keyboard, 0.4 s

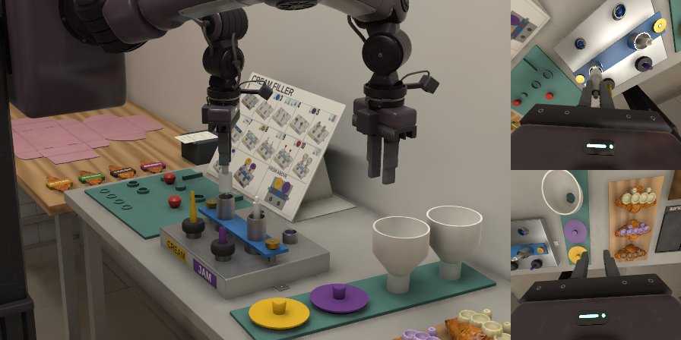R 209 468 1320, 0 100 0, 51 0 -86, 28. L -67 555 1670, 0 100 0, -15 0 -99, 13. Base. Camera 1613, 0 33 94, 100 1 0

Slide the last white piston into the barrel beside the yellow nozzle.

L> a1 f16 x13
